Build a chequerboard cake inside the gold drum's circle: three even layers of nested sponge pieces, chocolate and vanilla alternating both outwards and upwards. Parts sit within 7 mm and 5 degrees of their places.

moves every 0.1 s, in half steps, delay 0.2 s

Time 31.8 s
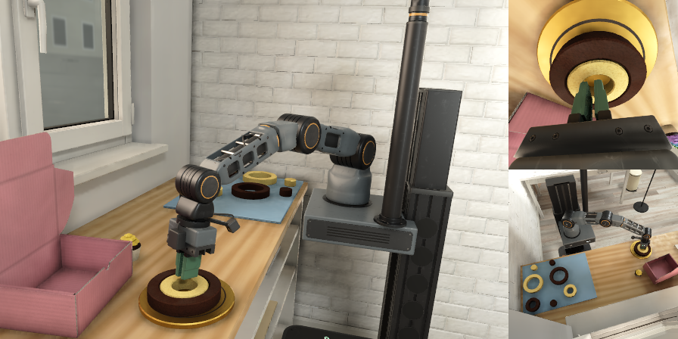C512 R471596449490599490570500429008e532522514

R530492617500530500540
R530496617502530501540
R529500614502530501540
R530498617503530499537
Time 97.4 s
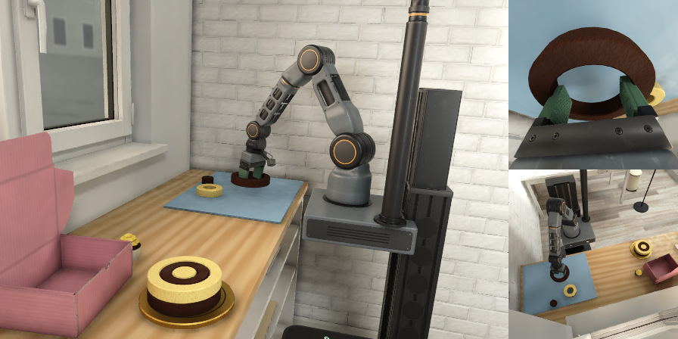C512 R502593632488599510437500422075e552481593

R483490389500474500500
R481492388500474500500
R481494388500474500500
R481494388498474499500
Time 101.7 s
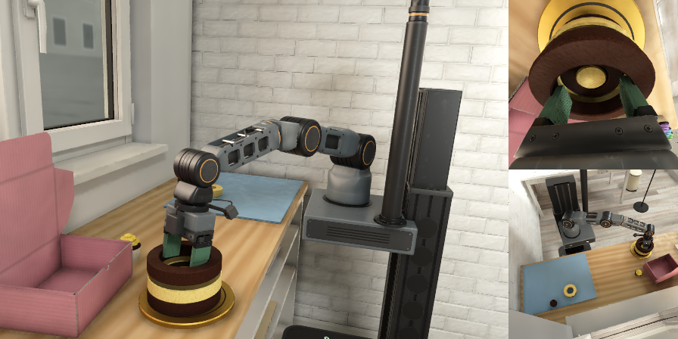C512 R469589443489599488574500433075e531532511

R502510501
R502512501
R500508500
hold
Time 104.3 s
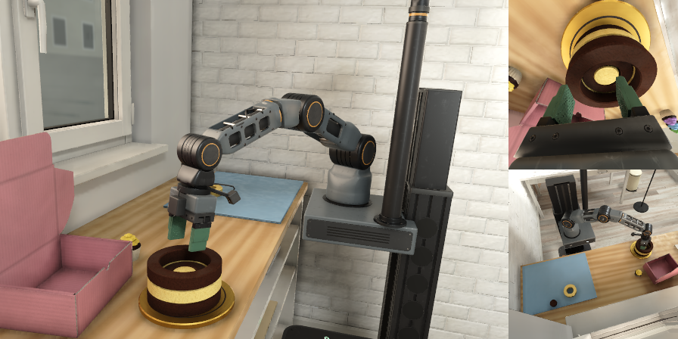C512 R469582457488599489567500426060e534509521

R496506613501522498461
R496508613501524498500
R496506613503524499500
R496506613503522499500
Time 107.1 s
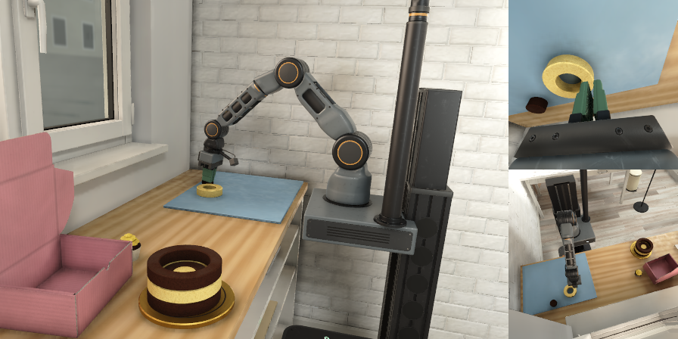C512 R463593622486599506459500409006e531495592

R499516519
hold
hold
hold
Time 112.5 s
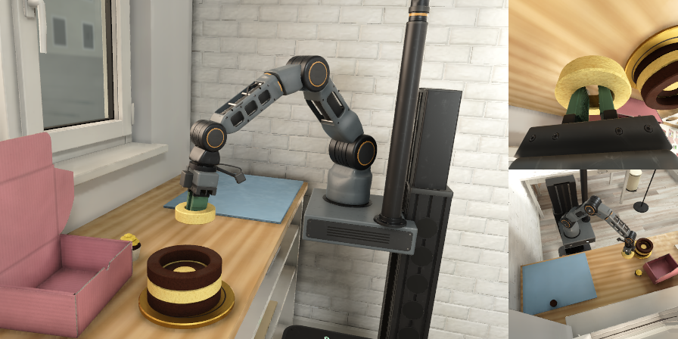C512 R468580487487599493549500413018e536495533

R504494387499478502500
R503496389499478502500
R502500393500478500500
R502506400498478499500
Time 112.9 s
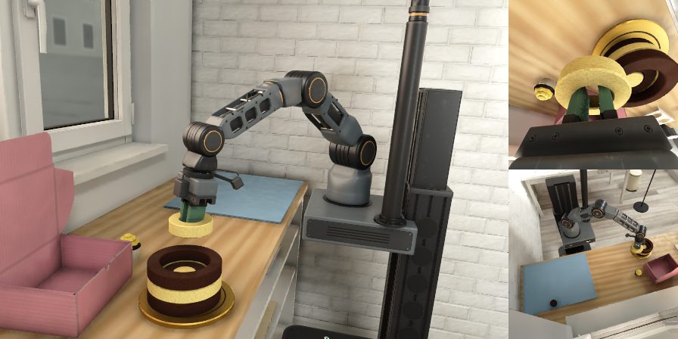C512 R469578463488599490563500423018e534508521

R501514423497484501500
R500516450497490501500
R501512474
R500504490
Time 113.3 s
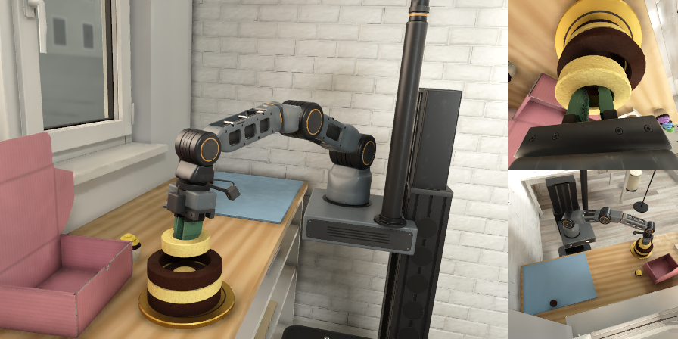C512 R469580445490599489573500432018e532528512

hold
hold
hold
hold
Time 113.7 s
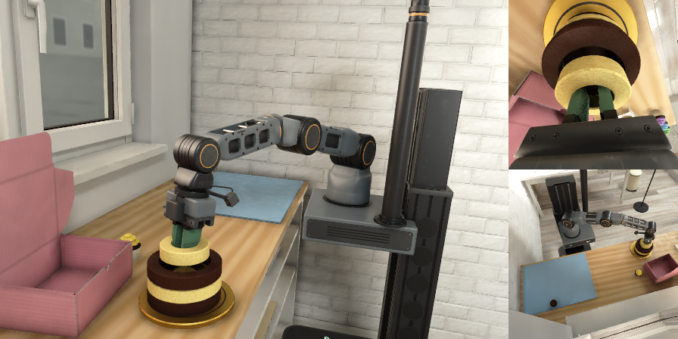C512 R469581443490599488574500433018e531531511

hold
hold
R500498500
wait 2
R501506503
R502514504
R503522502
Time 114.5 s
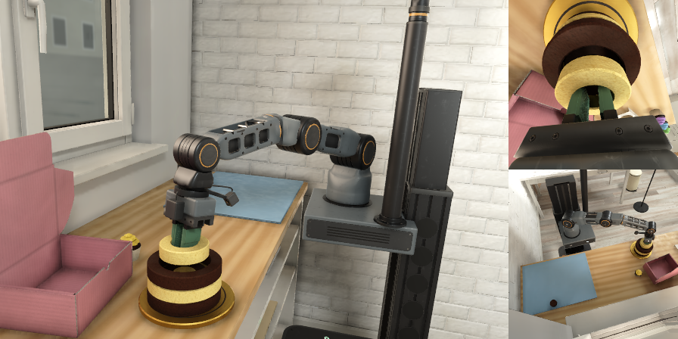C512 R469582443490599488574500433018e531530511

R502526501
R500532500
R499534502
R500526500
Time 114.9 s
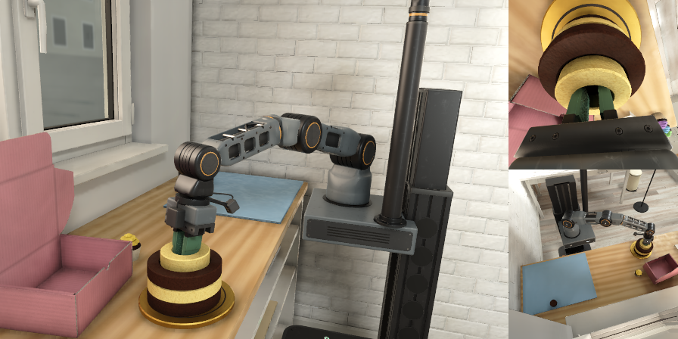C512 R469586443490599488574500433018e532530511

R500514500
hold
hold
hold
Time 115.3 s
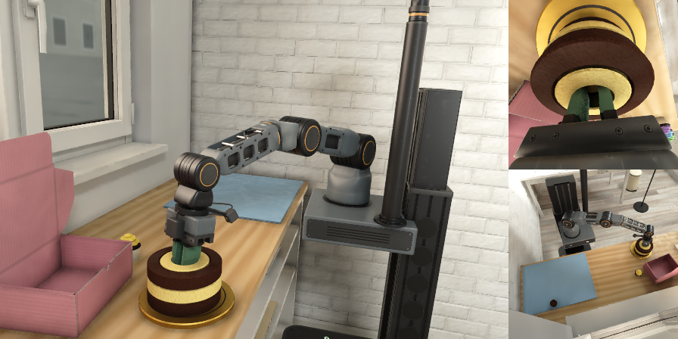C512 R469591443490599488574500432018e531532511

R500498500500500500491
hold
hold
hold
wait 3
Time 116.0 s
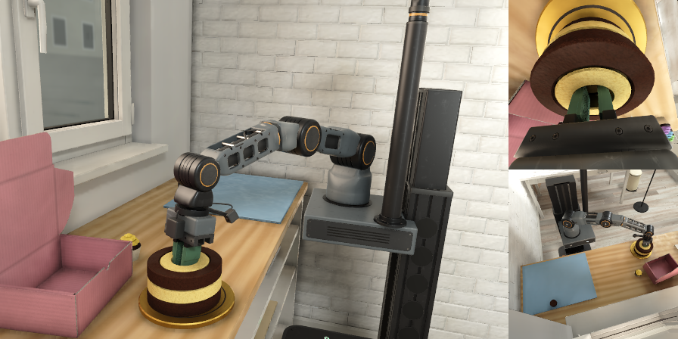C512 R469591443490599488574500432008e531532511

hold
hold
hold
R502502501
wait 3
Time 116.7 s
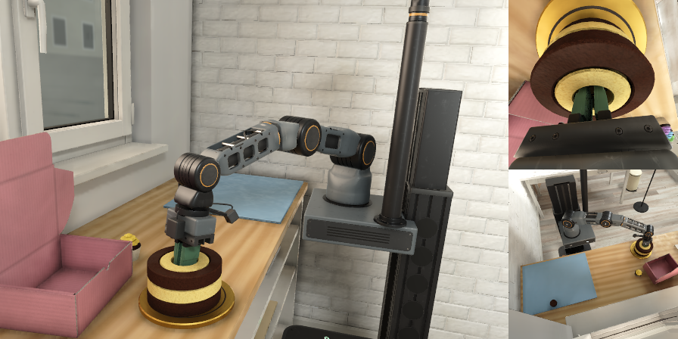C512 R470591443490599488574500432007e531531511

R500476500
R499454504
R496450531500506500500
R492464565502512501500
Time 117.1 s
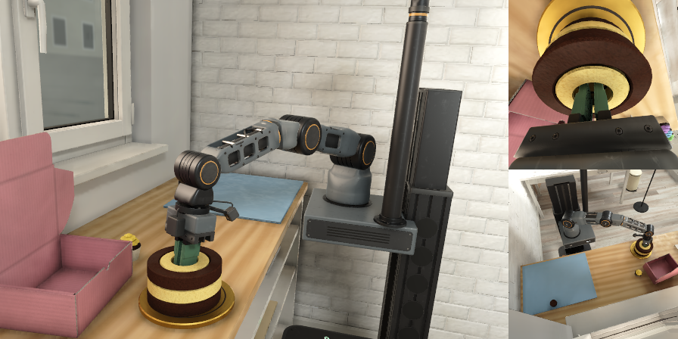C512 R470587443490599488574500433007e532529511

R492478594502518501500
R494490609499520502540
R492498615500522500540
R491502617500522500540
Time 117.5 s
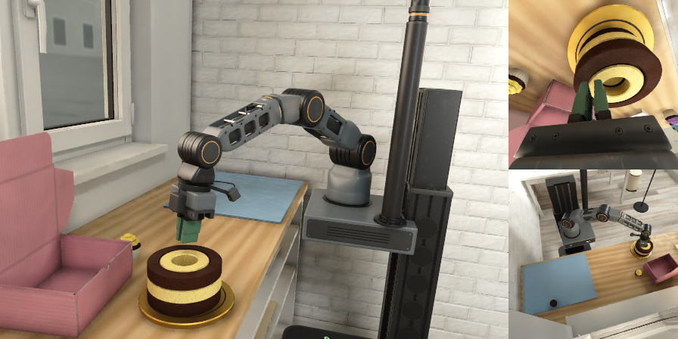C512 R468582461487599489566500424007e534509521

R492504615502522501540
R493506614502522501540
R493506614501522498536
R490506614501522498500
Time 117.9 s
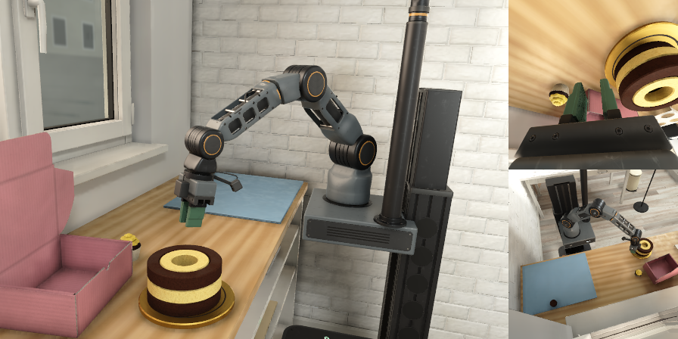C512 R466582485485598491553501415032e535496533

R490504614502522501500
R491504613502522501500
R491506613500520500500
R490506614500520500500
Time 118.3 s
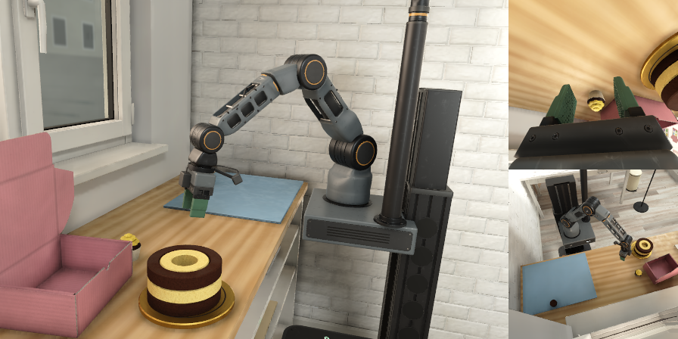C512 R465583509484599494538501408059e537490544

R492506615502522501500
R493504614502522501500
R491506613502522501500
R491506613500522500500
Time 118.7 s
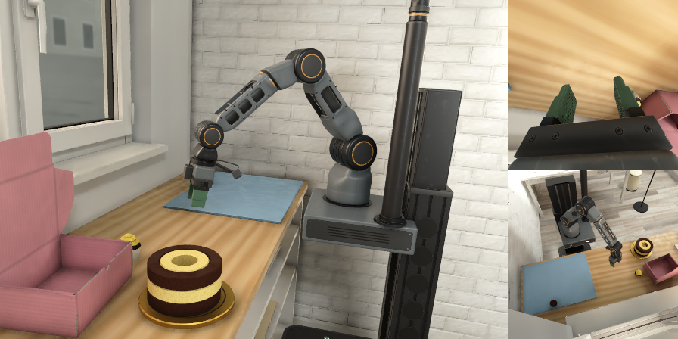C512 R463585530483598496525501403059e537487552

R491506613500522500500
R491504613502522501500
R491506613502522501500
R491506613502522501500
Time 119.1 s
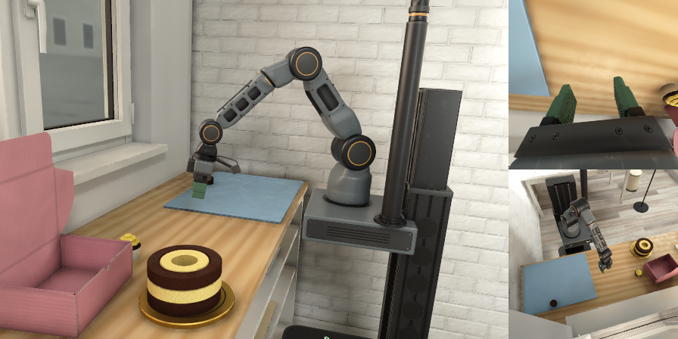C512 R462586554482598499510500400059e537485561

R490506614500522500500
R490506614500522500500
R493506614502522501500
R491506613502522501500
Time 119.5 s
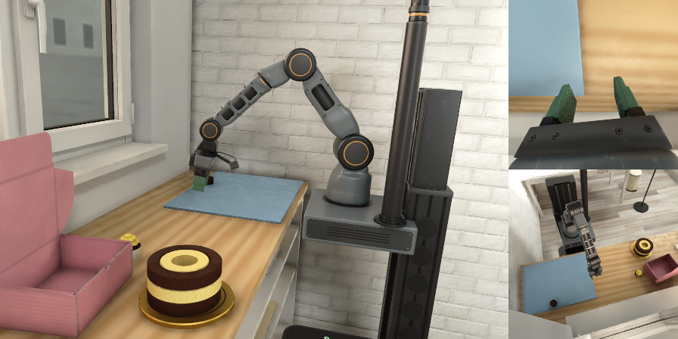C512 R460587581482598502491500400059e535487573

R491506613502522501500
R490506614501522503500
R493506614501522503500
R493506614500522500500
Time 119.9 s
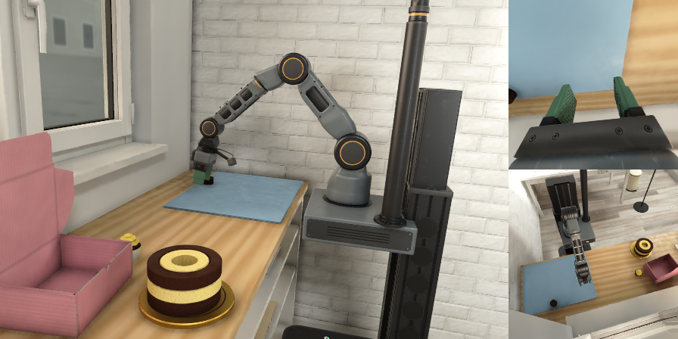C512 R459588602482598505478501403059e533489580

R491506613500522500500
R491506613502522501500
R493506614502522501500
R493506614502522501500
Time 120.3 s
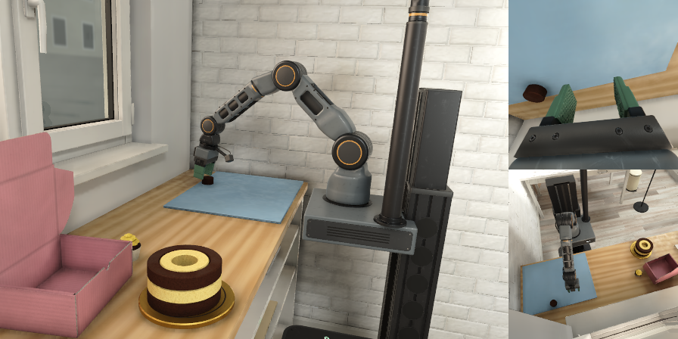C512 R457590629482598508460500408059e530496593

R491510613502522501500
R491512613502520501500
R492516608500520500500
R495520600500520500500
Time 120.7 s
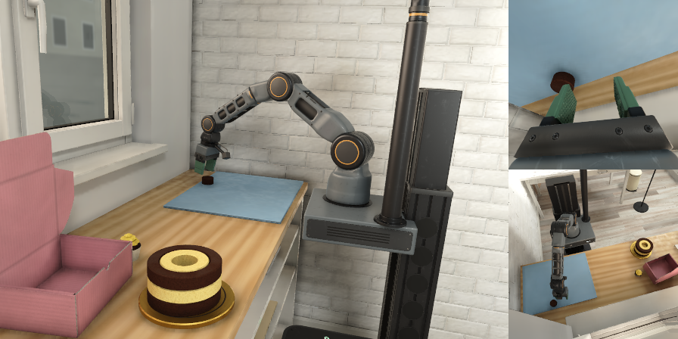C512 R456592653483598511447500415059e528507605

R496524574502514501500
R496524548502510501500
R497514522
R498506506
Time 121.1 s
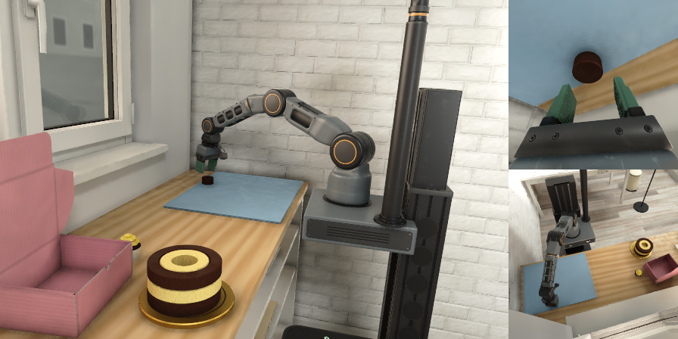C512 R455596669484598513438500421059e526518612

hold
hold
hold
hold
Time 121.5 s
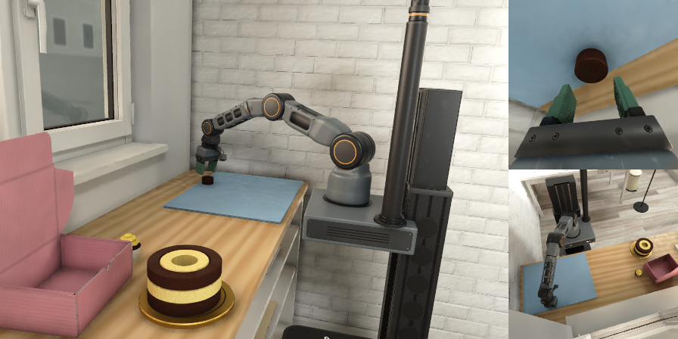C512 R455597671484598513437500422059e525522614

R502512497500500500497
R503522495
R503526495
R501522498500500500496
R500516500
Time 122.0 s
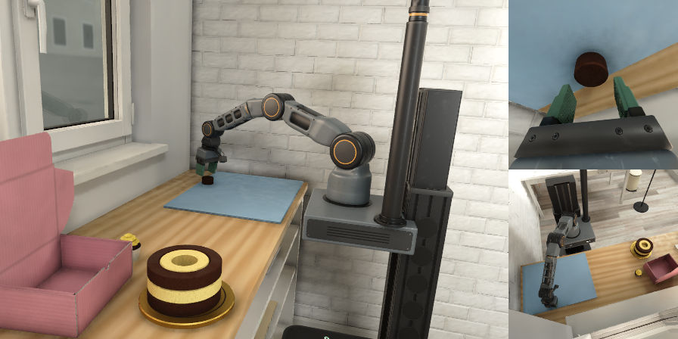C512 R456600670484598513437500422058e525522614

R500508500500500500497
hold
hold
R500500500500500500497
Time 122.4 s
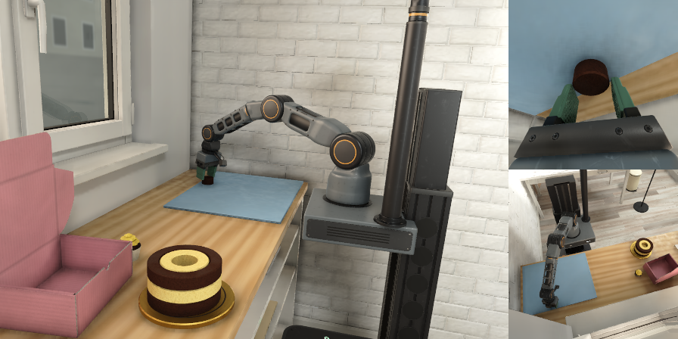C512 R456603670484598513437500422052e525523614

hold
R502500501500500500497
hold
hold
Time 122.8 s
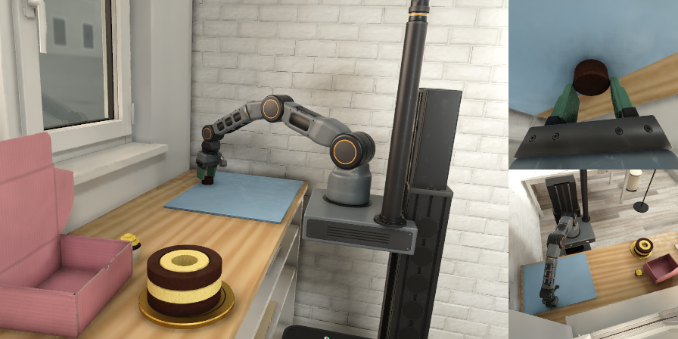C512 R456603670484598513437500422049e525523614

hold
hold
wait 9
R500482500
R500462500
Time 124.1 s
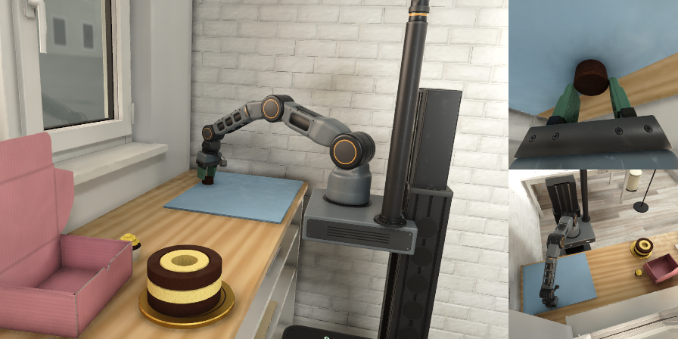C512 R456603670484598513437500422047e525523614

R498452499
R498458499
R500474500
hold
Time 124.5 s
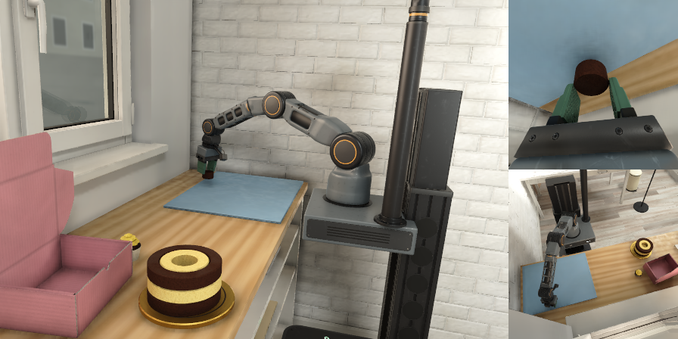C512 R456595670484598513437500422047e526520613

hold
hold
hold
R500486478500496500500
R501474455500492500500
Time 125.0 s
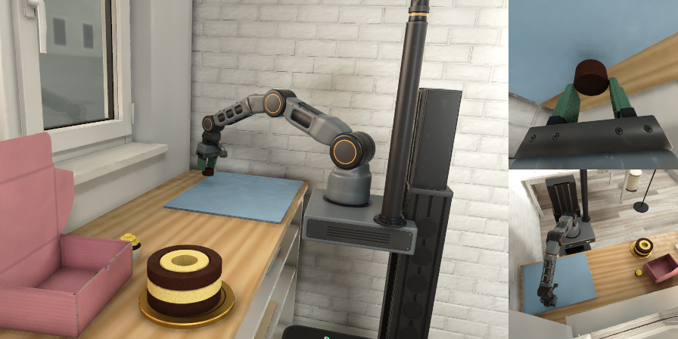C512 R456593670484598513437500422047e526518613

R504468423499486502500
R505476400500480500500
R506482388500478500500
R505486385500478500500
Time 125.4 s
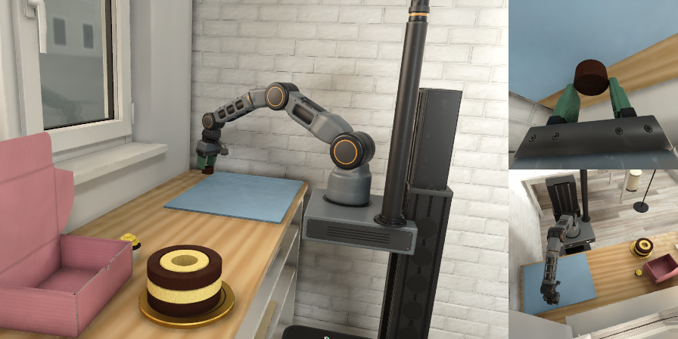C512 R456589658483598512443500418047e528506605

R508488385500478500500
R506490384498478499500
R506492384498478499500
R505492385498478499500
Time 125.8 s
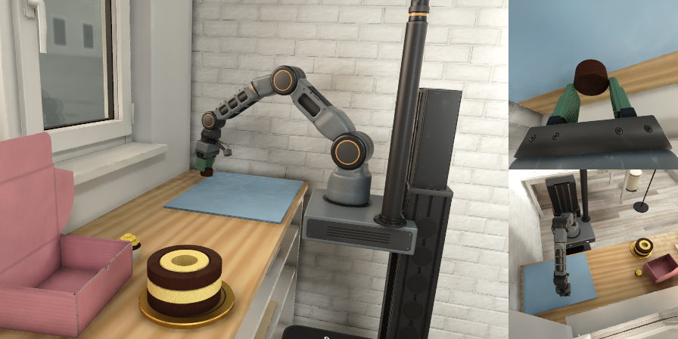C512 R457586637481598510455501411047e531497596

R506492384500478500500
R506492384500478500500
R506492384498478499500
R508492385498478499500
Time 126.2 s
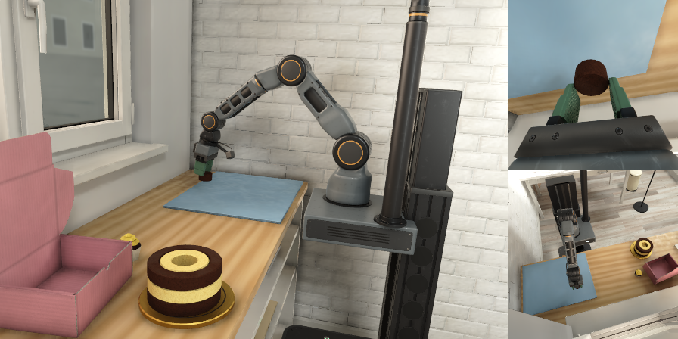C512 R458584609480598507472501404047e535488582

R507492386500478500500
R505492385500478500500
R506492384498478499500
R506492384497478501500
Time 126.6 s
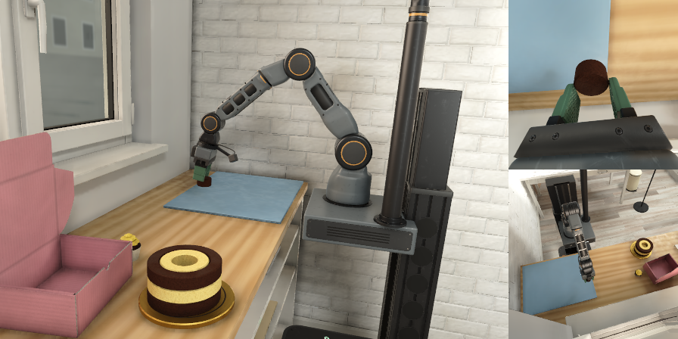C512 R459583588479598504486501401047e537485575

R508492385497478501500
R507492386500478500500
R507492386500478500500
R506492384500476500500
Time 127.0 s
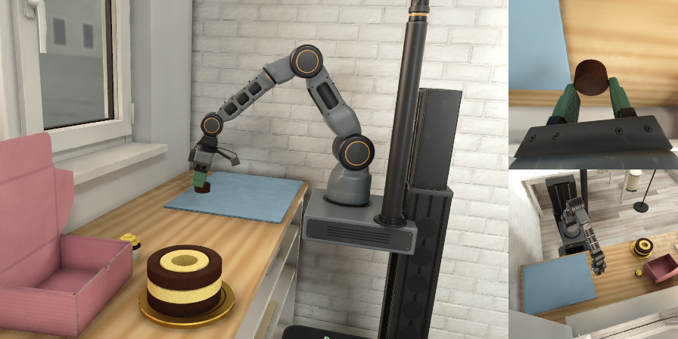C512 R461581560479598499504500400047e540483564

R506492384498478499500
R506492384498478499500
R507492386498478499500
R508494385500478500500
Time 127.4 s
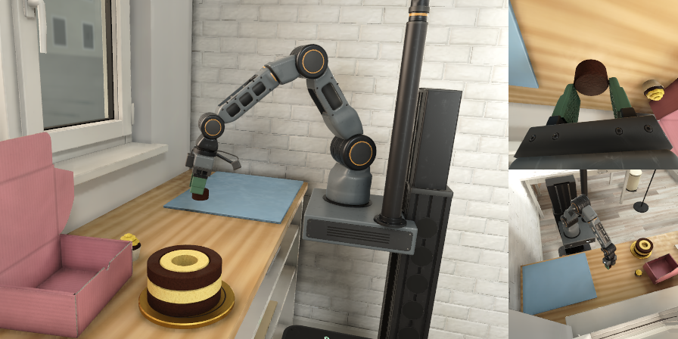C512 R462579536480598496520500402047e540484555

R508494385499478502500
R508494385499478502500
R507492386498478499500
R506492384498478499500
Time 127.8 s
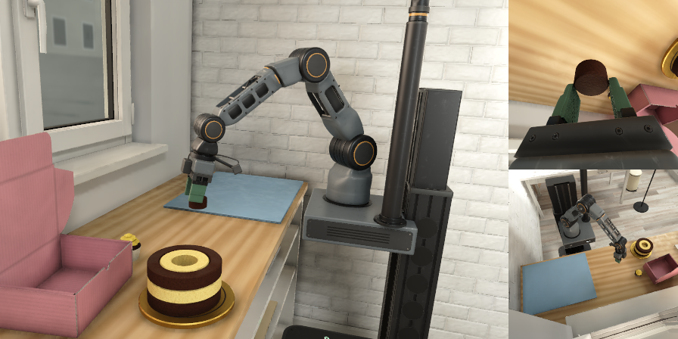C512 R463578511480598493536501407047e539488545

R506492384500478500500
R508492385500478500500
R508494385500478500500
R508494385497478501500
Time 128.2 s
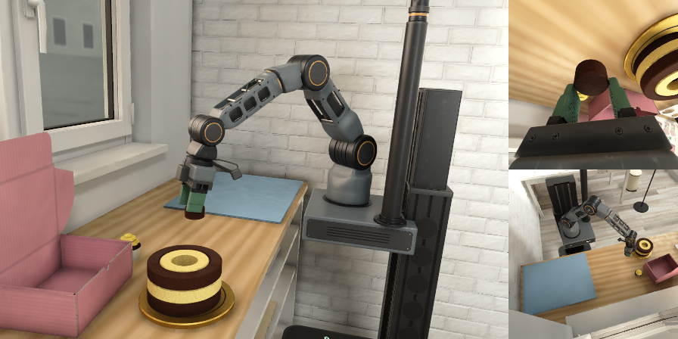C512 R465576487482598490550501414047e537495534

R508496385497476501500
R507498386500478500500
R506502391500478500500
R506506395499480502500
